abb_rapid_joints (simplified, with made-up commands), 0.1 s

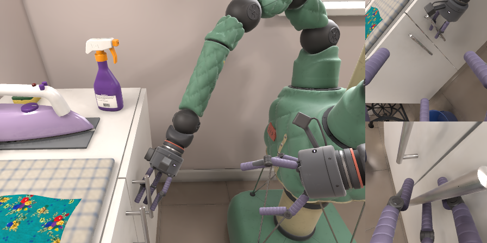R joints -22 45 57 53 134 15 -49, 597 228 663, 46 64 -62, 72 14 68, 39. L joints 59 -18 36 130 89 50 9, 364 336 856, 83 -30 -48, -40 -91 -12, 102. Torso joints 69. Camera 502 668 1223, -1 -83 -56, -100 2 -1
T_ROB_R: MoveAbsJ [-21.7,45.2,56.6,53.3,133.6,15.5,-48.9], v10, fine, tool0;
T_ROB_R: g_MoveTo 38.7;
T_ROB_L: MoveAbsJ [58.6,-18.4,36.4,129.8,88.9,50.1,9.1], v10, fine, tool0;
T_ROB_L: g_MoveTo 102.0;
Set_torso [68.8];

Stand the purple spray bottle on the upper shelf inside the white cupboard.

T_ROB_R: MoveAbsJ [-21.7,45.5,56.2,53.3,133.3,15.3,-48.6], v20, fine, tool0;
T_ROB_R: g_MoveTo 0.0;
